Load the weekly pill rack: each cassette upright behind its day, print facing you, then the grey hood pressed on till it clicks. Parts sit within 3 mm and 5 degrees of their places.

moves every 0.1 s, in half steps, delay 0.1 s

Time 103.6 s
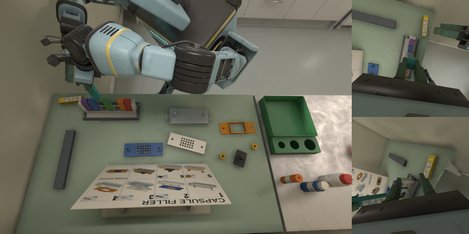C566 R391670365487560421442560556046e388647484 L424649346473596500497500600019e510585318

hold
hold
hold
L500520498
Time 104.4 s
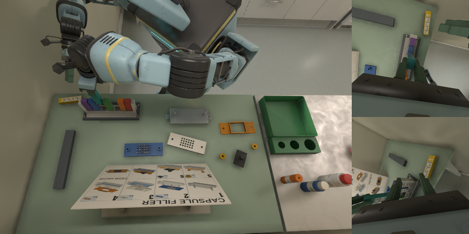C566 R391670365487560421442560556046e388647484 L424660345474597500498500600019e508590317

L500558500
L500542502
L500524500
L500510500
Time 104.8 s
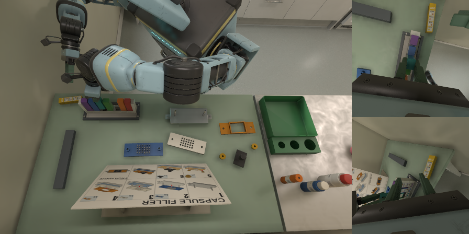C566 R391670365487560421442560556046e388647484 L424670345474597500498500600019e506593316

hold
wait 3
L502500500
hold
L502504498
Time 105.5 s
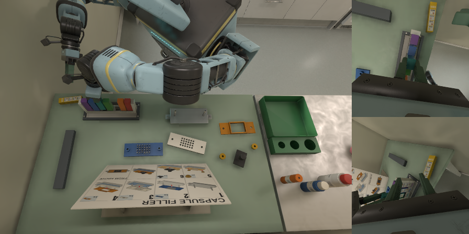C566 R391670365487560421442560556046e388647484 L424670345474597500498500600019e505594316

L500508500
L500510500
L500510500
L500510500
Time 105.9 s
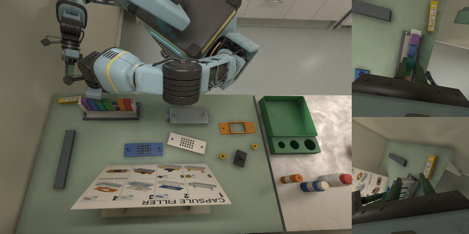C566 R391670365487560421442560556046e388647484 L424672345474597500498500600019e505594315

L502510500
L500510500
L500510500
L500510500
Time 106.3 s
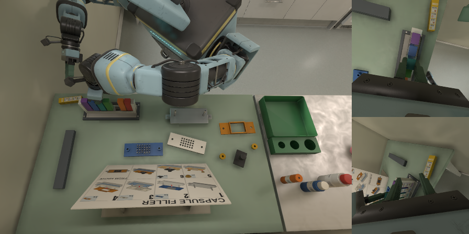C566 R391670365487560421442560556046e388647484 L424675345474597500498500600019e504595315

L500510500
L500508500
L500508500
L500510500e497498505
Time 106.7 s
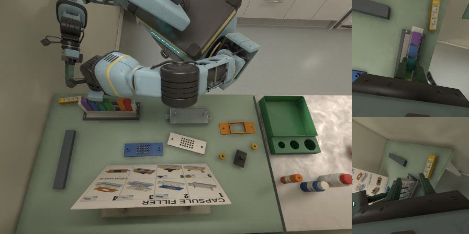C566 R391670365487560421442560556046e388647484 L424677345474597500498500600019e504596315

L500510500
L500508500
L500510500
L500508500
